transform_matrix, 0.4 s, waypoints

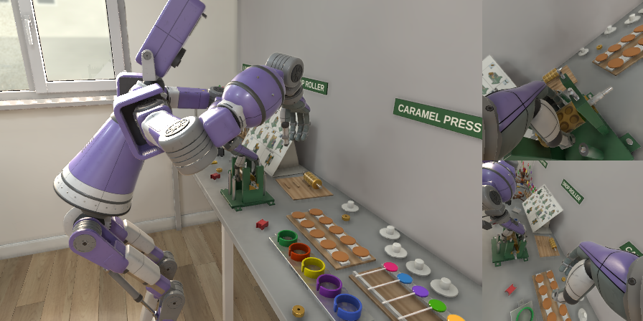R 418 -351 320, 0 0 -100, 76 65 0, 38, tips 15 20 124, 21 73 125, 4 73 126, -13 74 122. L 408 -60 86, 0 1 -100, -100 3 0, 55, tips 15 -11 124, 20 -81 126, 4 -81 126, -13 -80 122. Base. Camera -26 -1156 592, 33 88 -35, 94 -34 1
right matrix: -0.646 0.763 0.002 0.418 0.763 0.646 0.001 -0.351 0.000 0.002 -1.000 0.320; gripper: 0.038; thumb: 0.015 0.020 0.124; index: 0.021 0.073 0.125; middle: 0.004 0.073 0.126; ring: -0.013 0.074 0.122
left matrix: -0.025 -1.000 0.004 0.408 -1.000 0.025 0.012 -0.060 -0.012 -0.003 -1.000 0.086; gripper: 0.055; thumb: 0.015 -0.011 0.124; index: 0.020 -0.081 0.126; middle: 0.004 -0.081 0.126; ring: -0.013 -0.080 0.122
base: 0.000 0.000 0.000

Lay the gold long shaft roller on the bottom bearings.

right matrix: -0.646 0.763 0.002 0.418 0.763 0.646 0.001 -0.351 -0.001 0.003 -1.000 0.321; middle: 0.004 0.073 0.125; ring: -0.013 0.073 0.122
left matrix: -0.026 -1.000 0.004 0.408 -1.000 0.026 0.012 -0.060 -0.013 -0.003 -1.000 0.085; gripper: 0.056; thumb: 0.015 -0.010 0.125; index: 0.021 -0.082 0.126; middle: 0.004 -0.083 0.125; ring: -0.012 -0.084 0.121
